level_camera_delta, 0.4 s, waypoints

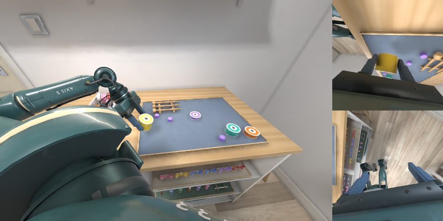R 458 79 -78, 0 100 0, 66 0 -75, 110. L -96 313 335, 50 86 -10, 15 3 99, 57. Base. Head 49 37. Camera 1185, 0 60 80, 100 0 0

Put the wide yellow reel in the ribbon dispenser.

R500499500 L470483509497450519490 B500500500
